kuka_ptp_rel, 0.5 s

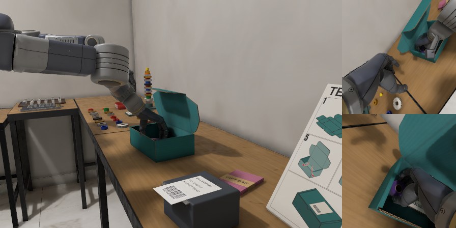R joints -6 79 -104 63 46 -59 80, 567 114 780, 2 0 -100, 99 14 2, 46, tips 14 17 124, 21 79 125, 5 79 125, -12 73 122, -28 75 109. L joints 74 99 -91 102 95 -50 6, 500 289 951, 0 -1 -100, -92 38 0, 42, tips 15 -8 124, 15 -85 125, 6 -43 74, -10 -40 66, -21 -39 60. Torso joints 509. Base. Camera 271 -930 1095, 33 92 -20, 94 -34 -3

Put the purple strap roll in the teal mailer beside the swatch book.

R: GRIP(64.0)
R: SET_thumb({thumb_x -1.1, thumb_y -27.1, thumb_z 3.0})
R: SET_index({index_x 0.7, index_y 19.0, index_z 1.5})
R: SET_middle({middle_x -0.1, middle_y 15.8, middle_z 1.5})
R: SET_ring({ring_x 0.0, ring_y 15.0, ring_z 0.0})
R: SET_little({little_x -0.1, little_y 14.1, little_z -0.1})
L: GRIP(41.7)
